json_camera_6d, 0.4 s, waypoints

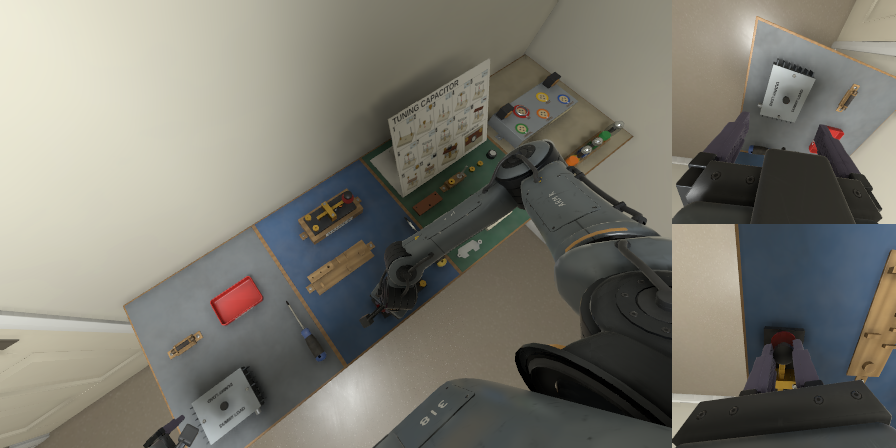R 141 231 859, 0 37 93, -77 -59 24, 26. L -298 454 613, 0 23 97, -69 -70 17, 94. Base. Head -36 69. Camera 955, 0 -36 -93
{"right": {"position": [0.141, 0.231, 0.859], "rotation": [-0.640, 0.715, -0.280, -0.768, -0.595, 0.237], "gripper": 0.026}, "left": {"position": [-0.298, 0.454, 0.613], "rotation": [-0.720, 0.676, -0.154, -0.694, -0.701, 0.165], "gripper": 0.094}, "base": [0.000, 0.000, 0.000], "head": [-0.635, 1.198]}

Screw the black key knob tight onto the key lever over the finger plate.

{"right": {"position": [0.141, 0.233, 0.864], "rotation": [-0.641, 0.715, -0.280, -0.768, -0.595, 0.237], "gripper": 0.016}, "left": {"position": [-0.298, 0.453, 0.613], "rotation": [-0.720, 0.676, -0.153, -0.694, -0.701, 0.165], "gripper": 0.094}, "base": [0.000, 0.000, 0.000], "head": [-0.633, 1.198]}
